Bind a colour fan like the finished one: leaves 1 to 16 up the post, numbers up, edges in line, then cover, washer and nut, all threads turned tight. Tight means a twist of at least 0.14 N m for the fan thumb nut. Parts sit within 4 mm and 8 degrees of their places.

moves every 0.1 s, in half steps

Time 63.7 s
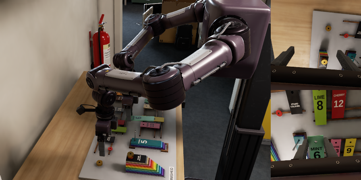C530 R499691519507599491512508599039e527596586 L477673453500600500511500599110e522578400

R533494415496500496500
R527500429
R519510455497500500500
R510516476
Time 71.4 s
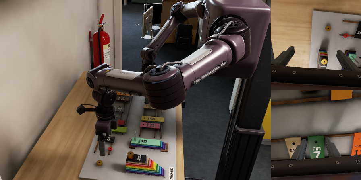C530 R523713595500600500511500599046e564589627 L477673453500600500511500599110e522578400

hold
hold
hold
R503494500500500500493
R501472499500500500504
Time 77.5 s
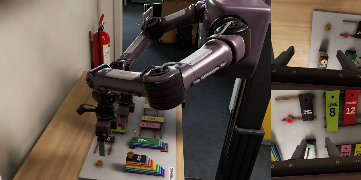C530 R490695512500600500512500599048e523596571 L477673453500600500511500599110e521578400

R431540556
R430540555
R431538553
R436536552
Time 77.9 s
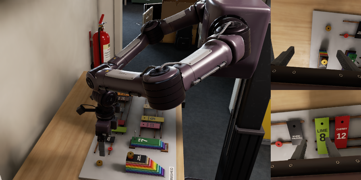C530 R474705524500600500512500599048e524598567 L477673453500600500511500599110e522578400

R450530543
R466518529
R485506516
hold
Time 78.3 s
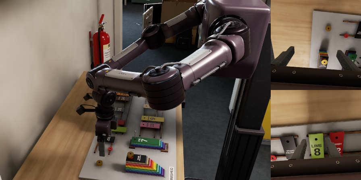C530 R467709529500600500511500599048e525600556 L477673453500600500511500599110e522578400

hold
R506496503
R506498503
R507512501e507510462
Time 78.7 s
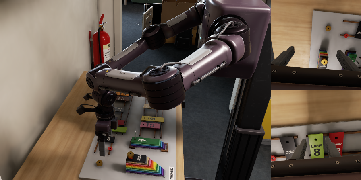C530 R467709529500600500512500599048e525600556 L477673453500600500511500599110e522578400

R510524501e516520438
R507516501e518516445
R507506501e511508466
Re504502484
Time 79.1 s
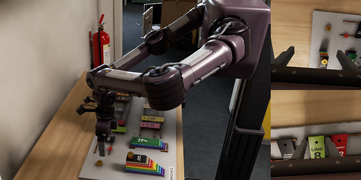C530 R467713528500600500511500599048e528603546 L477673453500600500511500599110e522578400

hold
R509496506
R509496506500500500486
hold
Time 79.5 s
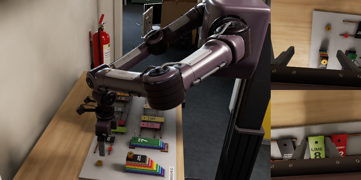C530 R467713528500600500512500599047e528603546 L477673453500600500511500599110e521578400

hold
hold
R510496504
R510478504
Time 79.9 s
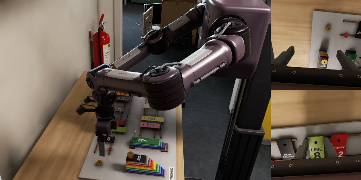C530 R467713528500600500512500599039e527603547 L477673453500600500511500599110e522578400

R513452501500500500493
R524434490499500499504
R539428474496500496500
R555430461496500496500e496484555
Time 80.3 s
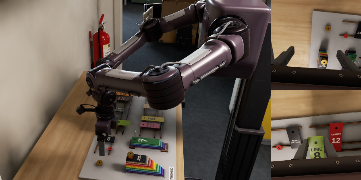C530 R472699525501600498512501599039e522595567 L477673453500600500511500599110e522578400

R566438453496498496500e502492541
R574452447494498494500e503498525
R577468444493500493500e504504513
R581486442493500493500e507512504
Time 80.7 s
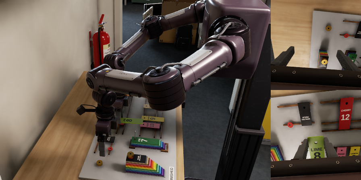C530 R486690515504600495512504599039e523595575 L477673453500600500511500599110e522578400

R581494442491500494500
R573500448491500494500
R560506458494500494500
R541510473496500496500
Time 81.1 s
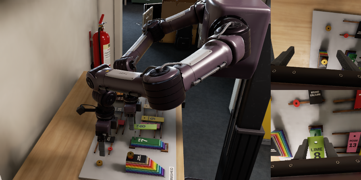C530 R503691503509599490512509599039e525599575 L477673453500600500511500599110e522578400

R524514484
R513514493
R506508500
R503506503
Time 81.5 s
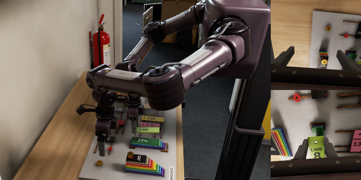C530 R505693501509599489512510599039e526601574 L477673453500600500511500599110e521578400

R503508503
hold
hold
hold
R501502504
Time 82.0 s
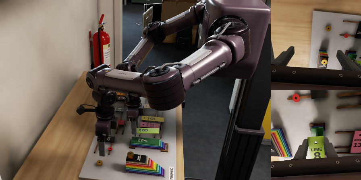C530 R505694501509599489512510599039e526602573 L477673453500600500511500599110e522578400

R500508503
R500514503
R500520503501502501500
R501526501506502506500
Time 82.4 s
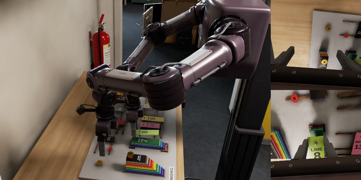C530 R505698501509599489513510599039e527603572 L477673453500600500511500599110e522578400

R503532500513500510500
R503536500514500511500
R503534500513500513500
R503522503
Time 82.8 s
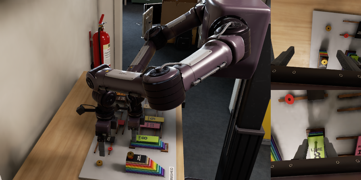C530 R505706501501600499512501599039e528606566 L477673453500600500511500599110e522578400

R503508503503500503510
R503504503500500500509
hold
hold
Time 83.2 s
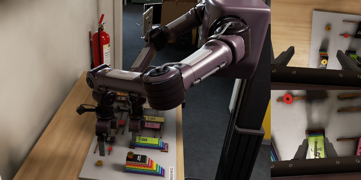C530 R505707501500600500512500599046e528606565 L477673453500600500511500599110e521578400

hold
hold
hold
hold
R501472501e490484502
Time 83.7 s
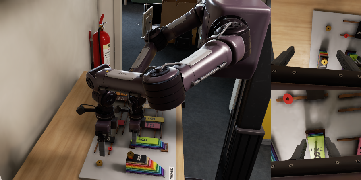C530 R505706501500600500512500599048e528607565 L477673453500600500511500599110e521578400

R501446504e486474511
R504428518e486470531
R513426538
R519454566
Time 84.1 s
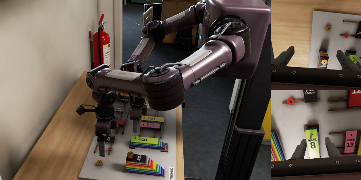C530 R506692507499600500512501599048e525600573 L477673453500600500511500599110e521578400

R525492592
R528520600
R529534596e532498576
R528540592501498499500
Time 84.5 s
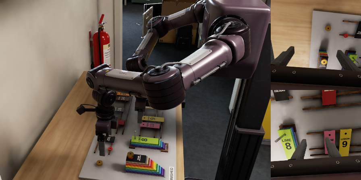C530 R512697528500600500512500599048e531600592 L477673453500600500511500599110e521578400

R525542592
R527544590
R525542586
R521534570
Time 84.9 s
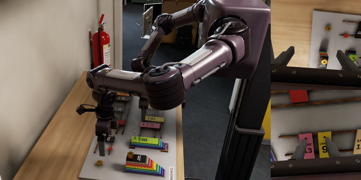C530 R516706548500600500512500599048e541600606 L477673453500600500511500599110e522578400

R515522551e522492527
R509512525
hold
hold
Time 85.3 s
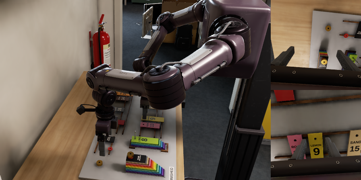C530 R518709552500600500511500599048e544599610 L477673453500600500511500599110e522578400

hold
hold
R501498501
R501506501
R503522500
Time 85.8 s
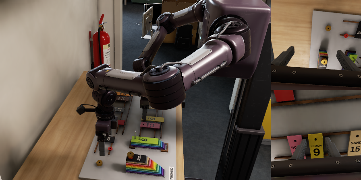C530 R518710552500600500511500599048e544599610 L477673453500600500511500599110e522578400

R503526500
R501514501
R503504500
hold
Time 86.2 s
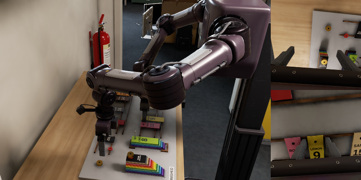C530 R518713552500600500511500599048e544601608 L477673453500600500511500599110e522578400

hold
R501500501500500500486
hold
hold
hold
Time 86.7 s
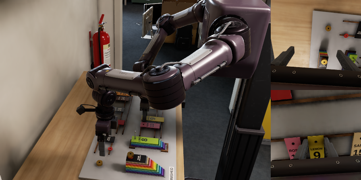C530 R518713552500600500511500599039e544601608 L477673453500600500511500599110e522578400

hold
hold
R501494499499500501493
R501474499499500501504
R500454494500500500500
